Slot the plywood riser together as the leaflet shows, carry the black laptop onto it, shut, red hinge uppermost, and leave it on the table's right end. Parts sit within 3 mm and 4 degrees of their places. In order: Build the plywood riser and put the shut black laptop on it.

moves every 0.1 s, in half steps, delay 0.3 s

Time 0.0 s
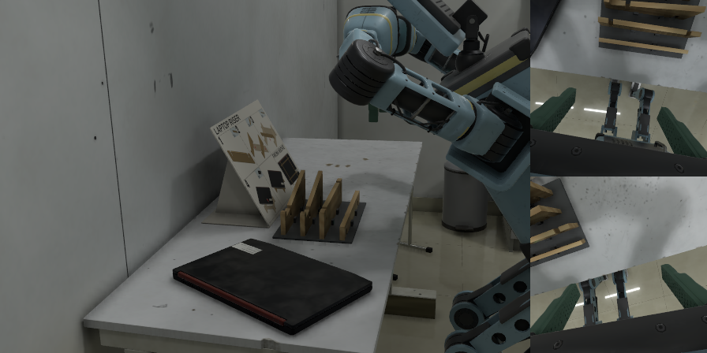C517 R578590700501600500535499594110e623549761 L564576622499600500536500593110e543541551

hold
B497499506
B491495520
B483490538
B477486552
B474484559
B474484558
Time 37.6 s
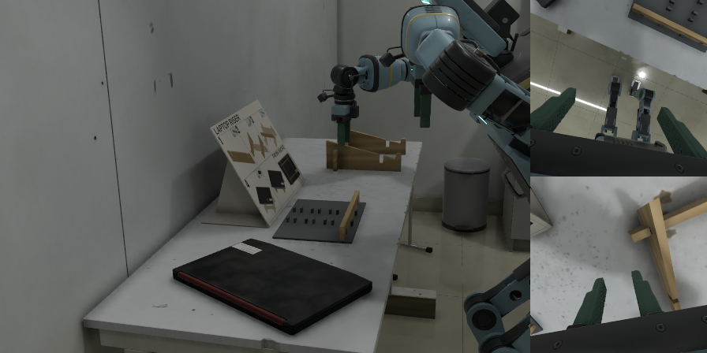C517 R558626747500600501550500587036e631570773 L586577604499600500512500599110e583541530

R485506385498534500500
R487506385500534502500
R487504385500534502500e434486453
R485504385498534500500e433484446
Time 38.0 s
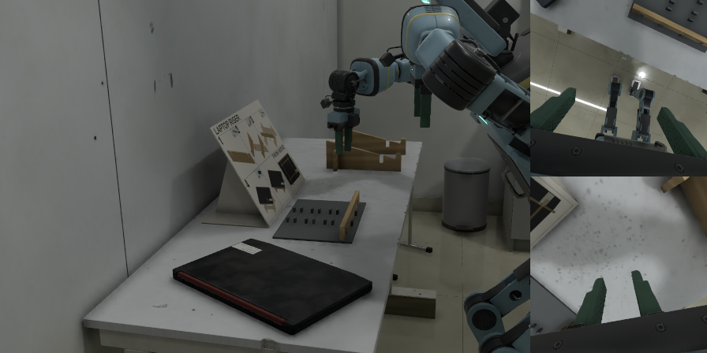C517 R555627722500600500570500572036e618568767 L586576604499600500512500599110e583541530

R485504387498534500500
R487506387498534500500
R487506387498534500500
R487506385500532500500e440494423
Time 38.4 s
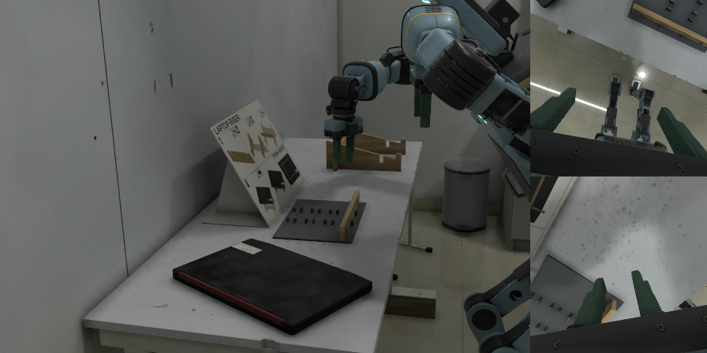C517 R553628698500600500585500552036e603566755 L586577604499600500512500599110e583541530

R487504385500532502500e443492416
R487504385500534502500e449494412
R487506387498534500500e454500409
R487506389498534500500e459502404
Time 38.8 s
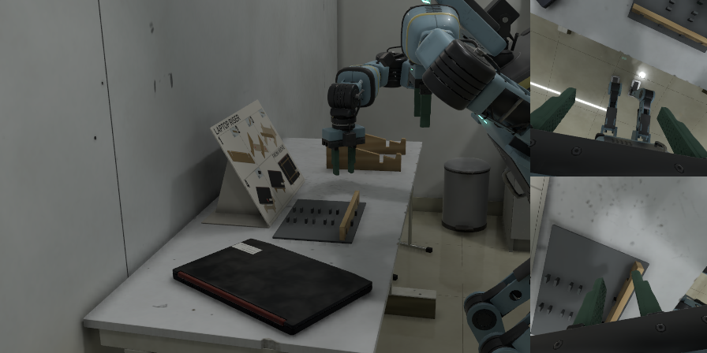C517 R550629673500600501596500530036e590565738 L586576604499600500512500599110e583541530

R487504387498532500500e467500403
R487506387500532500500
R487506387500532502500
R488504391500532502500
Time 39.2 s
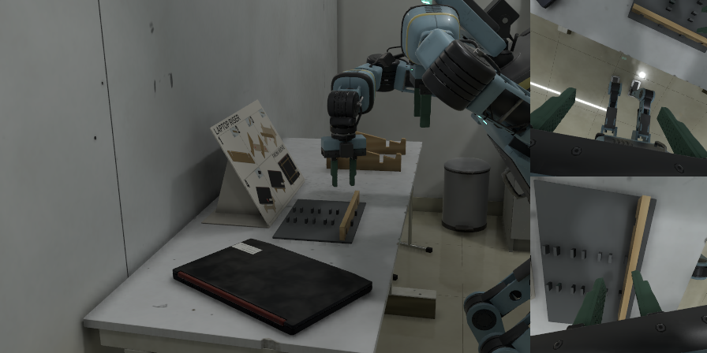C517 R547630649501600500600499504036e581565717 L586576604499600500512500599110e583541530

R489504402500530502500
R490502424498522500500
R493502447498514500500
R495502475500508502500
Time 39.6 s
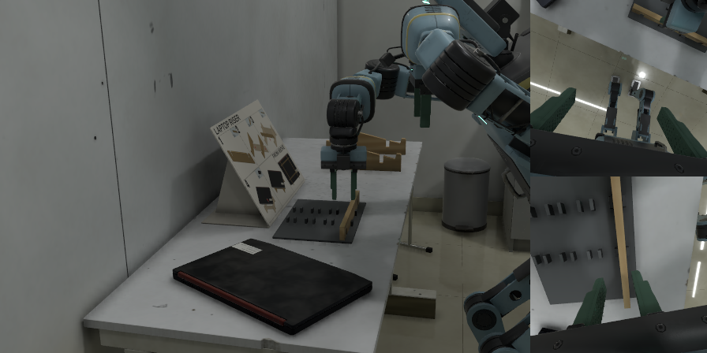C517 R544631626501600501598500481036e578567694 L586576604499600500512500599110e583541530

R499500492
hold
hold
R501508508
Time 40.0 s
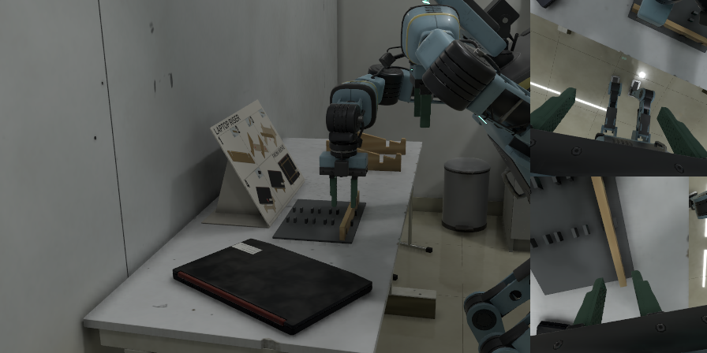C517 R544632619500600501596500474036e578568687 L586576604499600500512500599110e583541530

R504516517
R507530525
R510542530
R507550523
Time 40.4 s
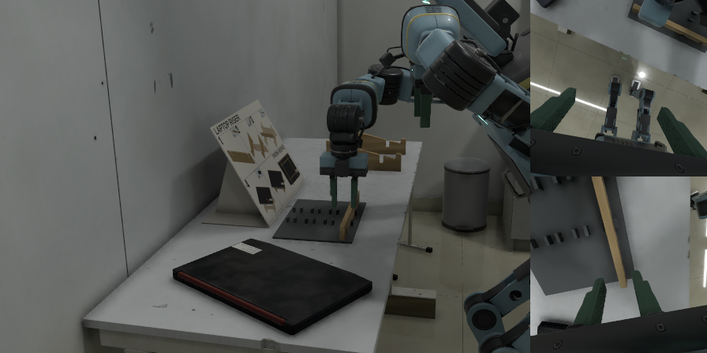C517 R544633620500600501597500474036e578568689 L586576604499600500512500599110e583541530

R502548512
R501540504
R502528500
R500514500
